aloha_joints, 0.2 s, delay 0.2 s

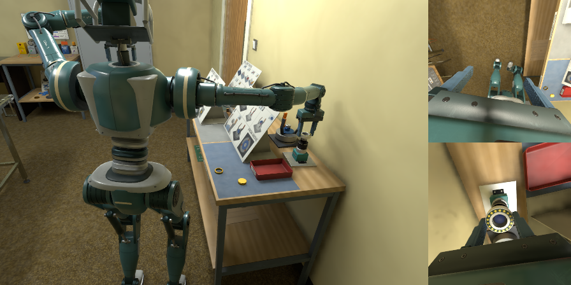R joints 65 93 -75 56 -83 82 -52, 285 -732 156, 1 0 -100, -26 97 0, 55. L joints 138 40 -108 104 -52 97 -120, 382 166 420, 0 0 -100, 0 -100 0, 110. Torso joints 424. Base. Camera -787 -363 684, 87 5 -50, 8 -100 3
[2.416, 0.704, -1.880, 1.811, -0.903, 1.687, -2.095, 1.00, 1.137, 1.617, -1.308, 0.985, -1.455, 1.435, -0.903, 0.50, 0.424, 0.000, 0.000, 0.000]

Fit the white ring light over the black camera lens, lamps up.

[2.416, 0.704, -1.880, 1.811, -0.903, 1.687, -2.095, 1.00, 1.093, 1.603, -1.348, 0.972, -1.408, 1.365, -0.912, 0.44, 0.424, 0.000, 0.000, 0.000]
